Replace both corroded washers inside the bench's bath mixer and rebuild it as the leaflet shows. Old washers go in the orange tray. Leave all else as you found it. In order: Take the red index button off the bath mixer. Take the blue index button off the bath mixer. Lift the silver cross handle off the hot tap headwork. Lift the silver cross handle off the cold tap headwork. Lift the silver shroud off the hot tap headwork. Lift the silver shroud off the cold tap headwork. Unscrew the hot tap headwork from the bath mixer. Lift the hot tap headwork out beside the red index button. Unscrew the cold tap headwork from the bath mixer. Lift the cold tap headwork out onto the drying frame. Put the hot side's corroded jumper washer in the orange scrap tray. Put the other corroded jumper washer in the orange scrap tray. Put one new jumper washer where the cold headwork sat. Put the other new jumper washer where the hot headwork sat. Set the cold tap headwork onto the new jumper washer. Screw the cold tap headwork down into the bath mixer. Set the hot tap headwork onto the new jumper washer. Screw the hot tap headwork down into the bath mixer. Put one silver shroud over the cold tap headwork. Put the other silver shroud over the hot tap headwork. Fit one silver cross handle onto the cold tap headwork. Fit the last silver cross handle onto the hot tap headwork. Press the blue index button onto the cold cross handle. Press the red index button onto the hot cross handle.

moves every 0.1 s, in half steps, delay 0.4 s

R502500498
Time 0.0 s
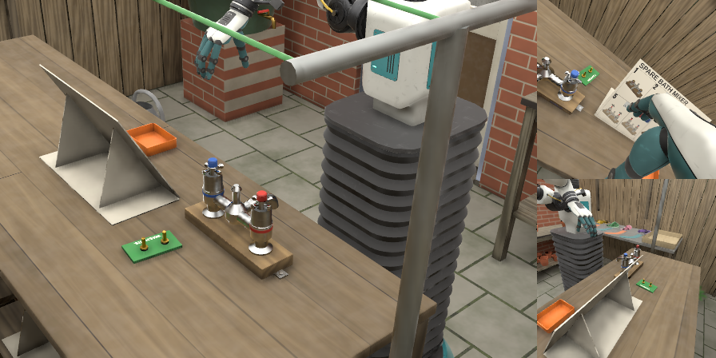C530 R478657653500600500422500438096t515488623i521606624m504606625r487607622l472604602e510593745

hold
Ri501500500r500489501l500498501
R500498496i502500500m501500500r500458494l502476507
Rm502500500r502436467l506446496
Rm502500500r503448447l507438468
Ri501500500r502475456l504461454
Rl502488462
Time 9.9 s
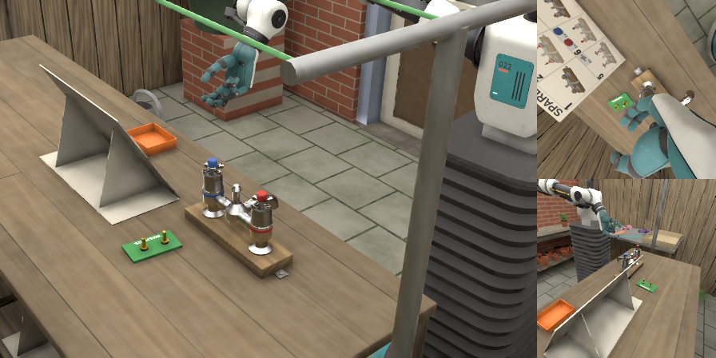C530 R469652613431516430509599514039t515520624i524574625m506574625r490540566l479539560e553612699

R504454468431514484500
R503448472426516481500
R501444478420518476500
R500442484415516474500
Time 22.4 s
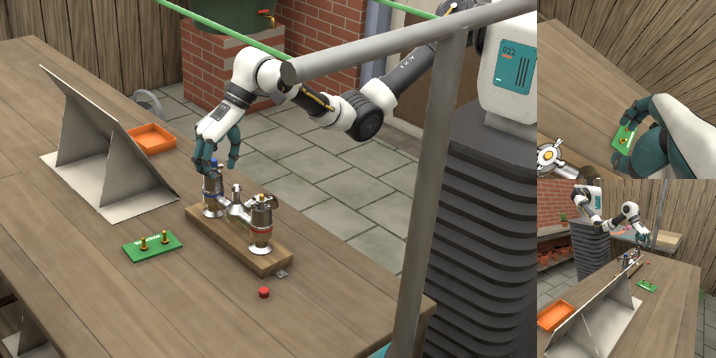C530 R476679578500600500422500438040t515519624i524574625m506574625r490540566l479539560e554672625

R495502544
hold
R502500504
R502498498
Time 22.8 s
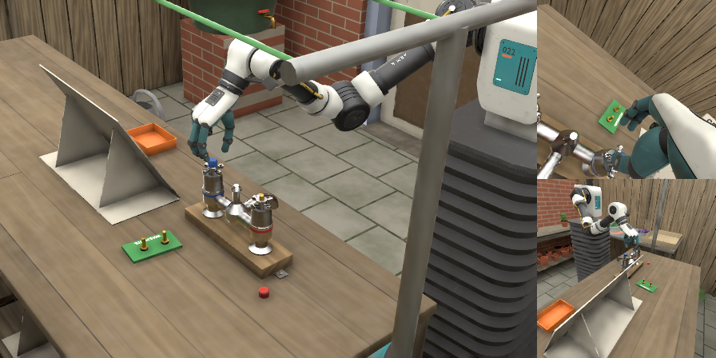C530 R473680595500600500422500438040t515519624i524574625m506574625r490540566l479539560e551674644

hold
R500504500
R500522502
R500540500
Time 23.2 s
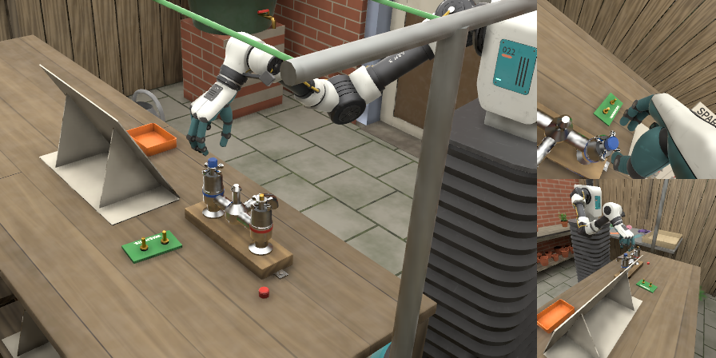C530 R473681598500600500422500438040t515519624i524574625m506574625r490540566l479539560e551674647

R502544500
R502536498
R502520500
hold
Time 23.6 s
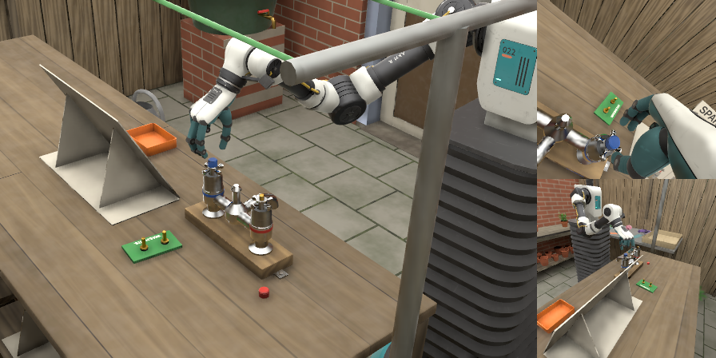C530 R472685599500600500422500438040t515519624i524574625m506574625r490540566l479539560e552675648

hold
Rt500507500i500493500m500492500
Rt500511500i500489500m500489500
Ri500489500m500489500
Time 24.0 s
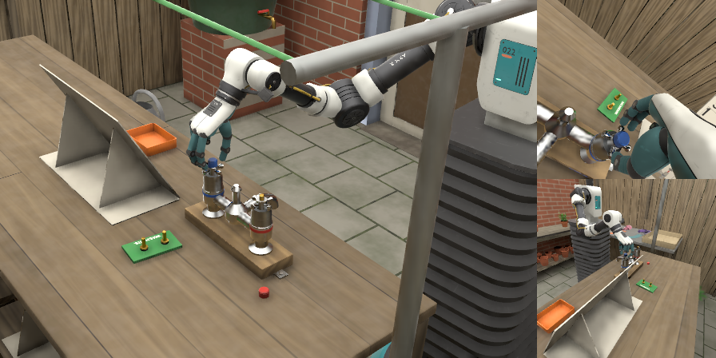C530 R472690599500600500422500438040t515519624i524574625m506574625r490540566l479539560e553677649

Rt500509500i500490500m500493500
Rt500507500i500496500m500495500
Rt500498500i499500500m500499500
Rt501507497i499496498m500496498r500500499l500501499
Rt502517494i498491497m500492496r500500497l501500497
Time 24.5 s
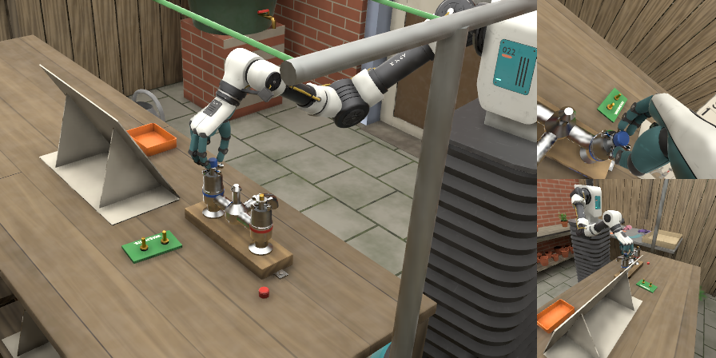C530 R472690599500600500422500438018t515530624i524562625m506563625r490540566l479539560e553677649

Rt503523492i498488496m499490495
Rr500500497l501501497
Rt502518494i498490497m500492497r500500497l501501497
Rt502514495i499491497m500494498
Rr500500497l500500498
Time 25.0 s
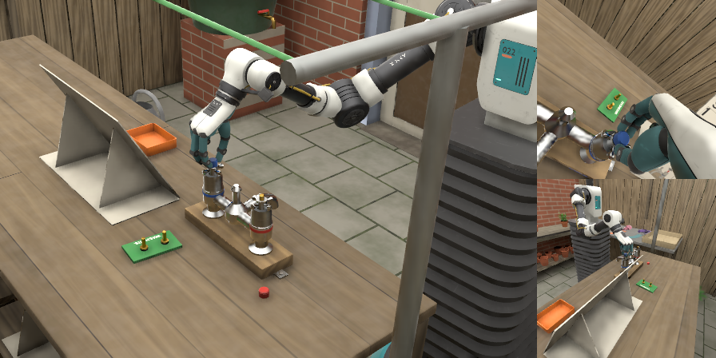C530 R472690599500600500422500438014t515531623i524561625m506560624r490540564l479539558e553677649

Rr500501497l500500498
Rl500500498
R502496498
Rr500501498l500501498
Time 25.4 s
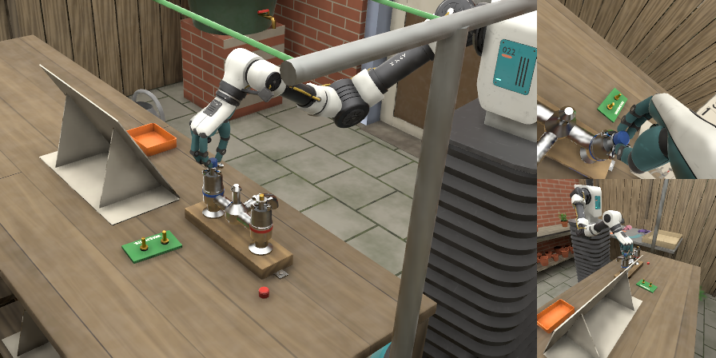C530 R472690599500600500422500438013t514532623i524561625m506560624r490540560l479540554e553677649

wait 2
R502480498t503515496r499501499l500501499
R504464502
R501452524t503516495i498491497r499502499
R500468550t502515495
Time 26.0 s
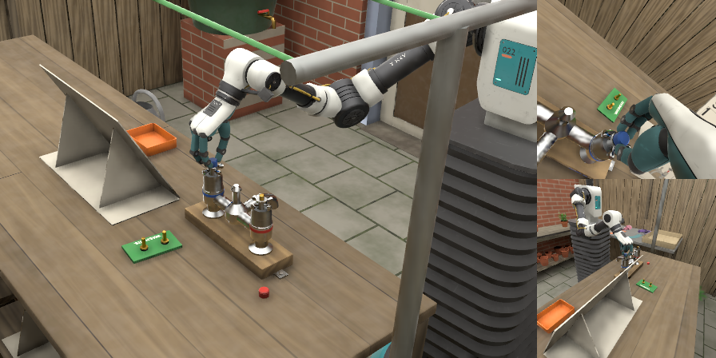C530 R472690599500600500422500438013t514531623i524560625m506559624r490541557l478541551e553677649

R495500572t502516495
R495536576500500500500t502515495
R498568564
R501588546
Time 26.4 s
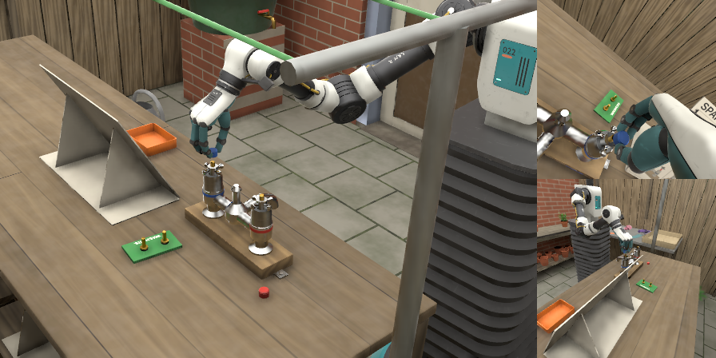C530 R472683604500600500422500438013t515532623i524561625m506559624r490543556l478542551e551674654

R500596536
R498598534
R498596532
R501592528
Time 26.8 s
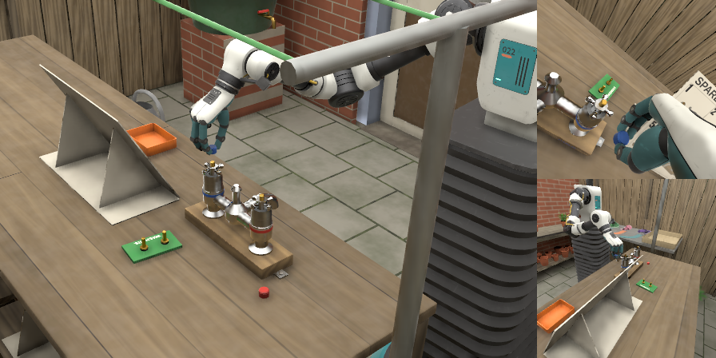C530 R471695617500600500422500438013t515532623i524561625m506559624r490543556l478542551e554673672

R502586520
R501578512
R502558504
R502540500t501511497i499493498m500496499
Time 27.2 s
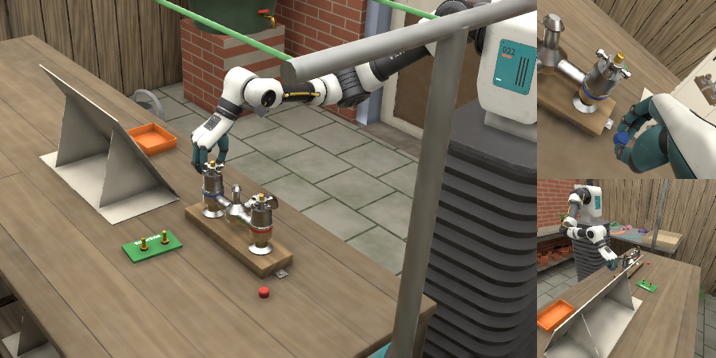C530 R470716624500600500422500438013t515532623i524561625m506559624r490543556l478542551e559677676

R502518498t500504499i500498499m500499499
Rt500499500i500501500m500501500
Rt500497500i500503500m500503500
Rt500495500i500505500m500505500
